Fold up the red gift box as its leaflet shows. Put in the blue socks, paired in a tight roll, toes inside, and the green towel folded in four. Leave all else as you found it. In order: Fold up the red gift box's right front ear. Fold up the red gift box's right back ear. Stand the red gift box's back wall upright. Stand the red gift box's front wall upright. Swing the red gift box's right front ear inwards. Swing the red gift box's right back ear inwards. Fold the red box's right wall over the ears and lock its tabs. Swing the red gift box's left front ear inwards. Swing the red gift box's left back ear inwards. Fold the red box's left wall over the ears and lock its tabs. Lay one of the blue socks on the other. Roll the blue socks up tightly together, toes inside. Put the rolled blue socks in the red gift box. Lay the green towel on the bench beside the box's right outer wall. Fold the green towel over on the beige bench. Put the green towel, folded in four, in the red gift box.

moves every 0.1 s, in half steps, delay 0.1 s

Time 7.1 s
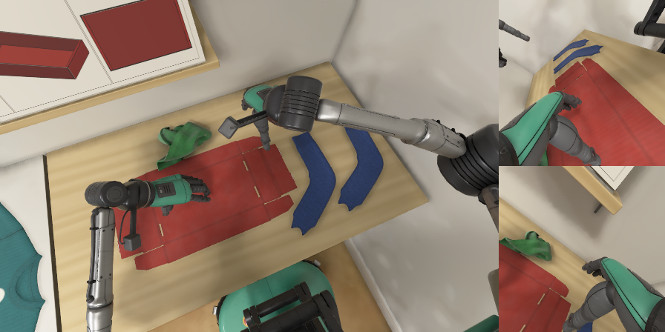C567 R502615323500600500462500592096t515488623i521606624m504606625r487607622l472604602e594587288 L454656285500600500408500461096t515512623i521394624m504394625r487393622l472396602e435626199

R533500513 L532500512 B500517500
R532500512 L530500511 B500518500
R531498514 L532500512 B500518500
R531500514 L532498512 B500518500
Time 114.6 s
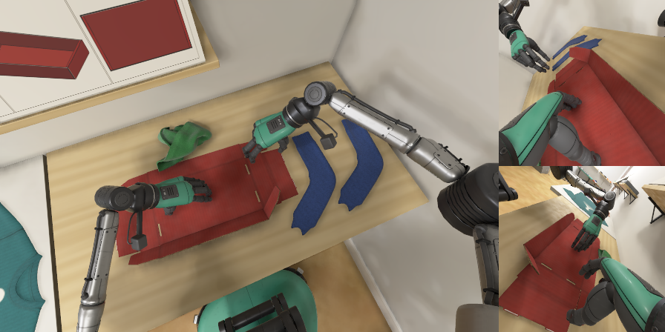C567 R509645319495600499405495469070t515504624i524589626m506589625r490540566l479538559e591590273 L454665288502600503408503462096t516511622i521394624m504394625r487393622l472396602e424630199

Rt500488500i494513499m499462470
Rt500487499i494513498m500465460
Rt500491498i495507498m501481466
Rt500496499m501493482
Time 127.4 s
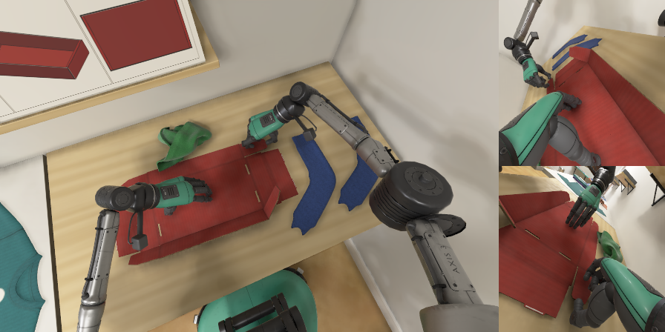C567 R505665337492600498404492472024t517520607i517573608m506544575r490540566l479539560e566598277 L454665288502600503408503462096t516512622i521394624m504394624r487393622l472396602e424630199

R481480497
R480480496
R480480496t501509498
R477480496 Lm500503503
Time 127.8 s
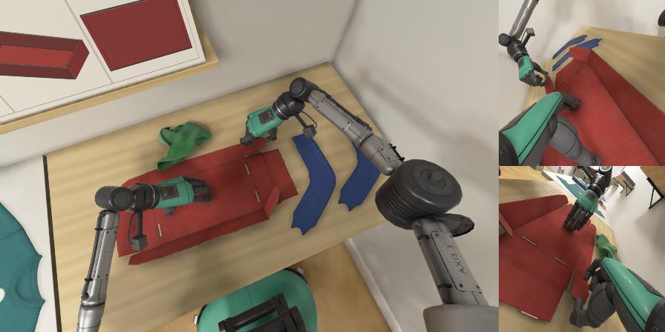C567 R503660336492600498404492472023t517520606i517573608m506544575r490540566l479539560e568597277 L454665288502600503408503462096t516511622i521394624m504394625r487393622l472396602e424630199

R474480496
R471480493t501508499
R468482494
R468486494t500507500
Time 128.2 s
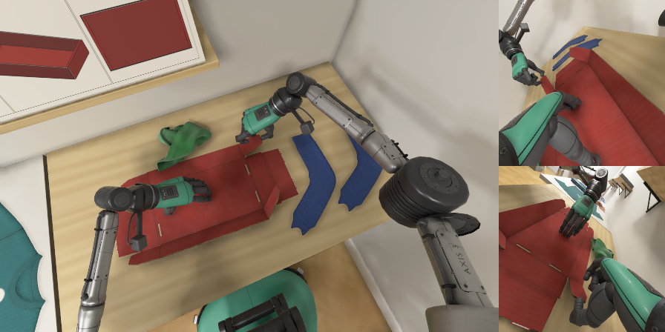C567 R500654335492600498404492472021t517522605i517573608m506544575r490540566l479539560e569595278 L453665288502600503408503461096t516511622i521394624m504393626r487393622l472396602e424630199

R466488494t500506501 Lt501497501
R466492494t500504502 Lm500504502
R466494494t499501502
R467498492t499499503
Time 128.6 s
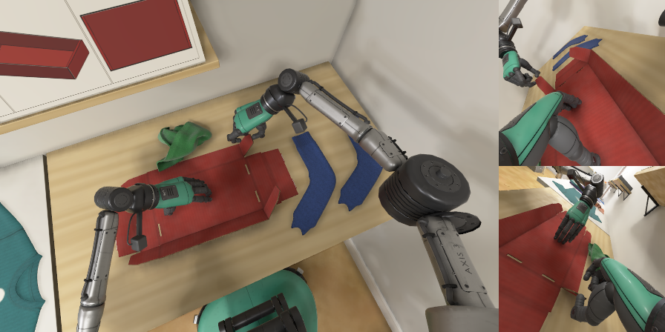C567 R494650333491600498405491471016t518527604i517573608m506544575r490540566l479539560e568593278 L454665288502600503408503461096t515511622i521394624m504393626r487393622l472396602e424630199

R464500492t499497503
R464502492t499496503
R466504494t499495503e482494503
R467508495t498494502
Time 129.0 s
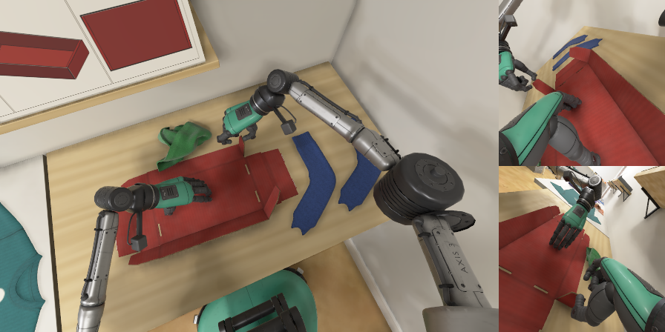C567 R488648330491600498405491471016t517527606i517573608m506544575r490540566l479539560e565593278 L453665288502600503408503461096t515511622i521394624m504393626r487393622l472396602e424630199

R467512495t498494502
R468516494t498495501
R471516493t499495502
R473518495
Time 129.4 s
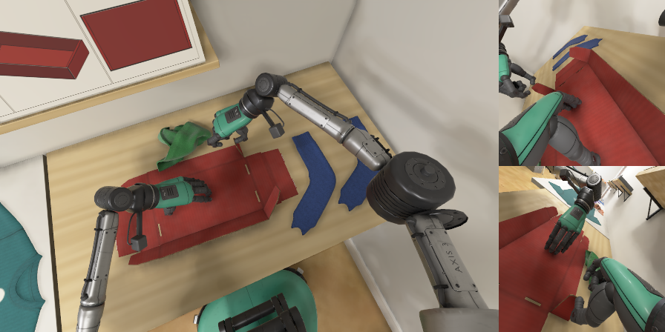C567 R481648328491600498405491471020t516523607i517573608m506544575r490540566l479539560e562592279 L453665288502600503408503461096t516511622i521394624m504393625r487393622l472396602e424629199

R473516495
R473518495t500500499 Lm499504501
R474520496
R476520495t501501499
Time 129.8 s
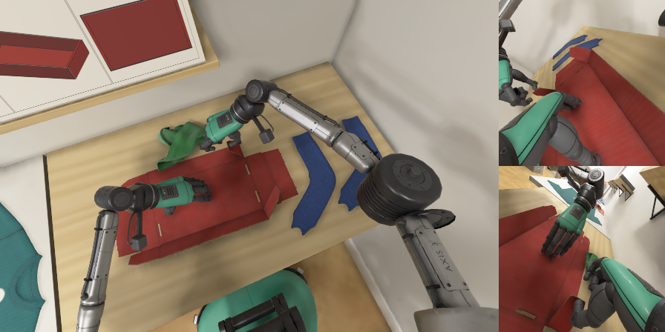C567 R476651326491600498405491471025t516519608i517573608m506544575r490540566l479539560e558594278 L453665288502600503408503461096t516511622i521394624m504393625r487393622l472396602e424629199

R477520496t501502499 Lm500505502
R481520497 L498534496
R486520498t501502499
R489518501t500502499
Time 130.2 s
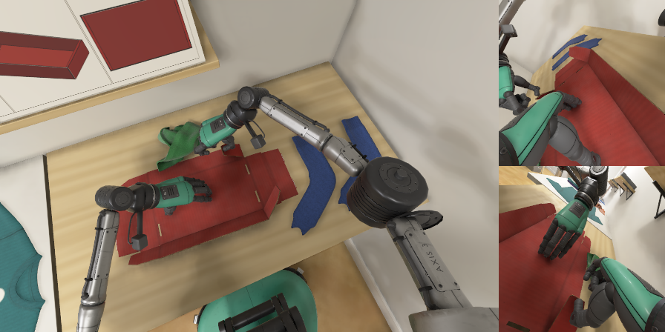C567 R472655325491600498405491471023t516520607i517573608m506544575r490540566l479539560e554596277 L454665288501600503408502461096t516511622i521394624m504393624r487393622l472396602e424629199

R490514502t501502499 Lm500505503
R493508502
hold
hold
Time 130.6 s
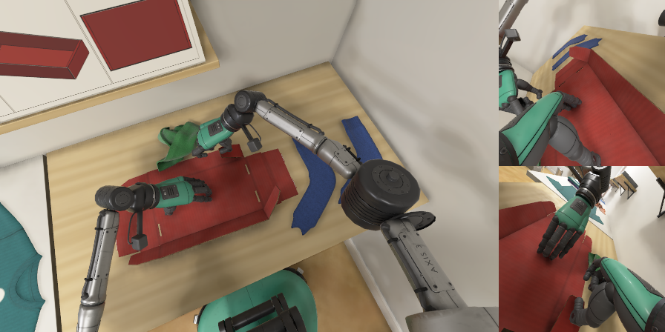C567 R470657324491600498405491471021t517522606i517573608m506544575r490540566l479539560e552597277 L454665288502600503408503461096t516511622i521394624m504393625r487393622l472396602e424629199

hold
Rt499500501 Lm499505503
Rt499499501
hold
hold
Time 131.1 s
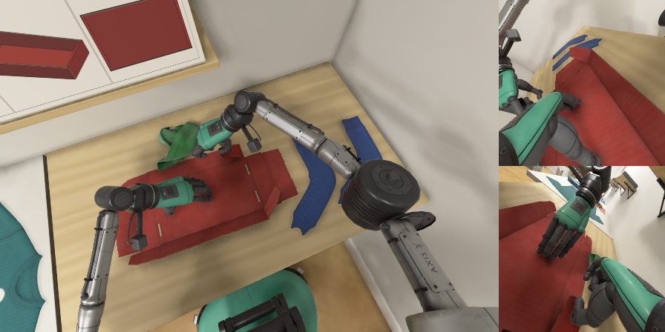C567 R470657324491600498405491471021t517522606i517573608m506544575r490540566l479539560e552597277 L454665288502600503408503461096t516511622i521394624m504393625r487393622l472396602e424629199

R503498505
R508490507
R513480509
R518476510
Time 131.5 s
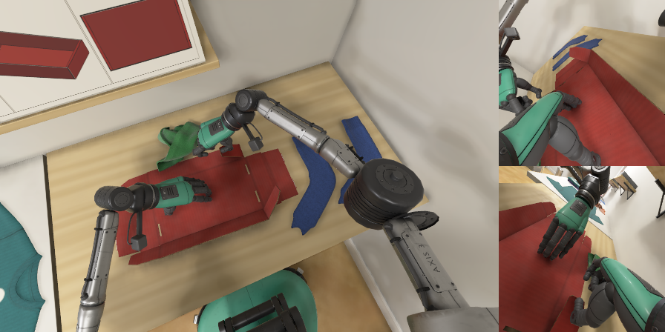C567 R471655325491600498405491471022t516521607i517573608m506544575r490540566l479539560e553596277 L454665288502600503408503462096t516511622i521394624m504393625r487393622l472396602e424629199

R521474513
R524476513e522482508
R524478513
R525480514
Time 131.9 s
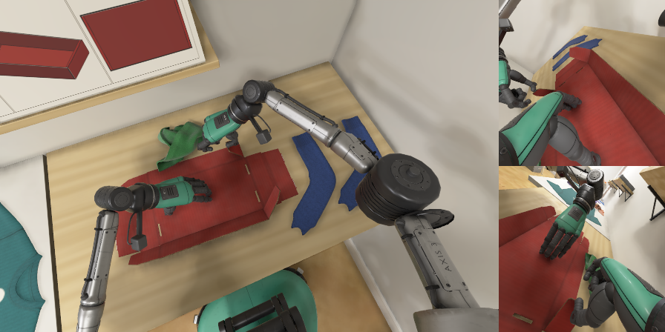C567 R476650326491600498405491471022t516521607i517573608m506544575r490540566l479539560e558594278 L454665288502600503408503462096t516511622i521394624m504393625r487393622l472396602e424629199

R525482514498498499500 Lt500497501
R527484515500498497500 Lm499505502
R528486517501498493500
R528488517502496491500
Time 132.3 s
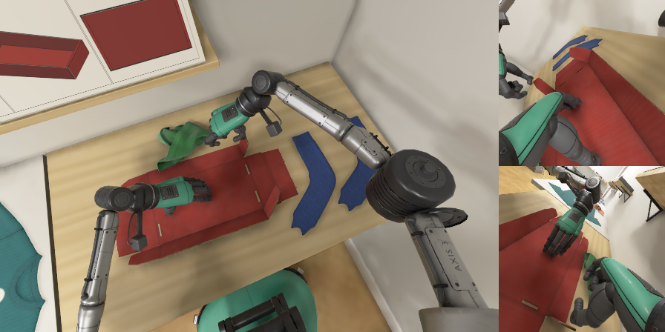C567 R481646328492600498405492470022t516521607i517573608m506544575r490540566l479539560e561591279 L454665288502600503408503462096t516511622i521394624m504394625r487393622l472396602e424630199

R528490517502494491500 Lm500505502
R528492517501496493500
R524494515501498493500 Lt500497500
R516496512500498494500
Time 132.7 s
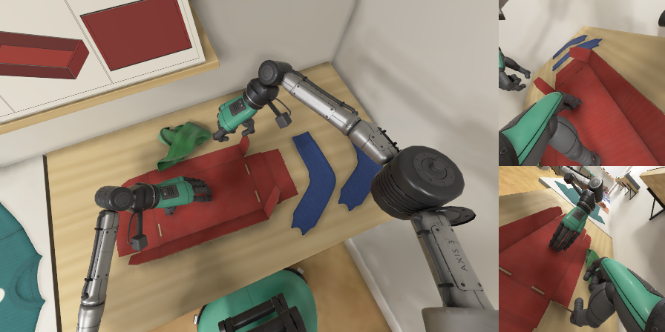C567 R488643331498600500405498468022t516521607i517573608m506544575r490540566l479539560e563589280 L454665288502600503408503461096t516511622i521394624m504394625r487393622l472396602e424630199

R509500508
Lm500505502
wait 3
Ri500500501
Rt501497505i500505507m500500506
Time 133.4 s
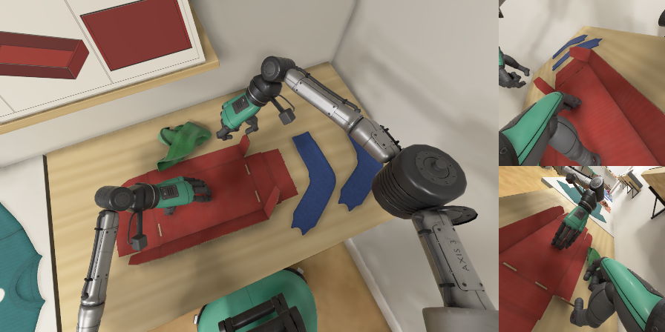C567 R490642332500600500406500467022t516521607i517573608m506544575r490540566l479539560e563588280 L454665288502600503408503461096t516511622i521394624m504393625r487393622l472396602e424630199

Rt502488515i501516516m499505525
Rt502476516i503526515m498529544 Lm499505502
Rt499473510i506523508m498552541
Rt498480503m500554524
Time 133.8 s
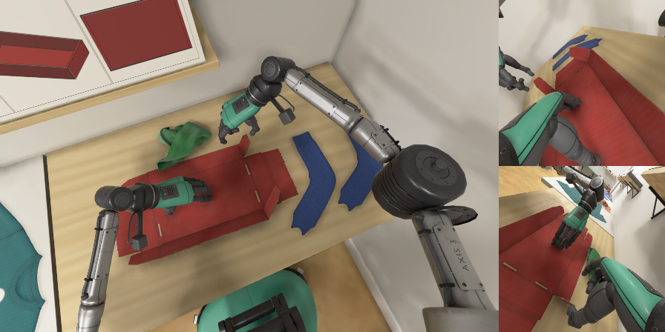C567 R490642332500600500406500467059t518503623i518596625m503558612r490540566l479539560e563588280 L454665288502600503408503461096t516511622i521394624m504393625r487393622l472396602e424630199

Ri504504500m503535506
Rt498496499i502503499m502516500
hold
Lm500506503
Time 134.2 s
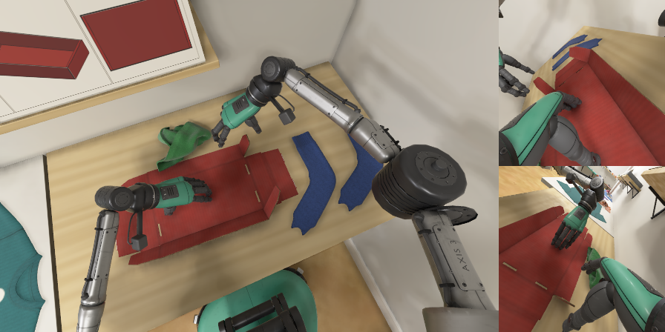C567 R490642332500600500406500467096t516489623i523604624m506605626r490540566l479539560e563588280 L454665288502600503408503461096t516511622i521394624m504393625r487393622l472396602e424630199

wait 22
Lt499497501
Lm499507503
hold
hold
hold
Lm500506502
R499506504t500510502i500490502m500495500
R499512504498500499500
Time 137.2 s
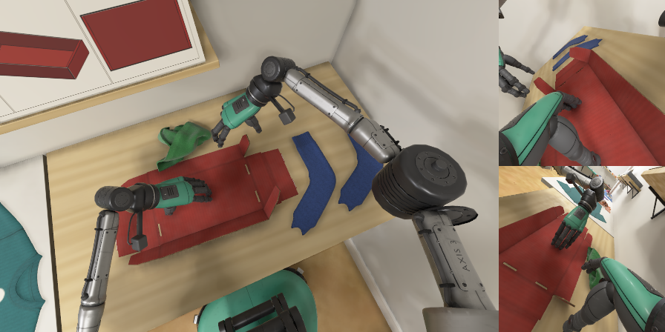C567 R490642332500600500406500467096t515488623i523605624m506606625r490540566l479539560e563588280 L454665288502600503408503461096t515511622i521394624m504394625r487393622l472396602e424630199

R500518506i500492501 Lm500505502
R500522506496500499500t500505500i500496500m500495500
R500522506496500499500i500497500
R499522504496500499500t500503500i500496500m500495500
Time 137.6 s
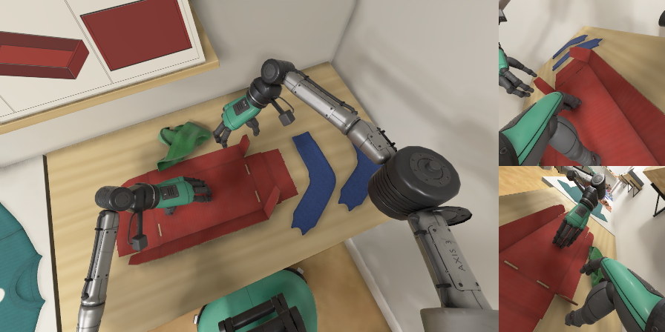C567 R490645332500600498406500467083t515499625i523594626m506599625r490540566l479539560e562589279 L454665288502600503408503461096t515511622i521394624m504394625r487393622l472396602e424630199

R500520506496500499500t500504500i500496500m500495500
R499518504496500499500t500504500i500496500m500495500
R499518504496500499500t500504500i500496500m500495500
R499516504497500497500t500504500i500496500m500495500
